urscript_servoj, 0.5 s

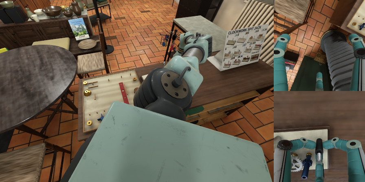R joints 111 112 -138 37 -94 79 -103, -25 -823 48, 0 0 -100, -100 -9 0, 19, tips 0 -17 132, 15 9 132, -15 8 132. L joints 112 20 -93 91 -107 115 -57, 488 56 375, 0 0 -100, 0 -100 0, 142, tips 0 82 147, 71 -41 147, -71 -41 147. Torso joints 385. Base. Head -71 53. Camera 48 -74 651, 19 -57 -80, -95 -33 0
servoj([1.9375, 1.9607, -2.4005, 0.6451, -1.6407, 1.3835, -1.8061]) # right
rq_move(221) # right
set_thumb([0.000, -0.017, 0.132]) # right
set_index([0.015, 0.009, 0.132]) # right
set_middle([-0.015, 0.008, 0.132]) # right
servoj([1.9613, 0.3433, -1.6316, 1.5806, -1.8688, 2.0080, -0.9970]) # left
rq_move(0) # left
set_thumb([0.000, 0.082, 0.147]) # left
set_index([0.071, -0.041, 0.147]) # left
set_middle([-0.071, -0.041, 0.147]) # left
set_torso([0.385])
set_base([0.000, 0.000, 0.0000])
set_head([-1.2390, 0.9249])

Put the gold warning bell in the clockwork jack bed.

rq_move(158) # right
set_thumb([0.000, -0.035, 0.137]) # right
set_index([0.030, 0.018, 0.137]) # right
set_middle([-0.030, 0.018, 0.136]) # right
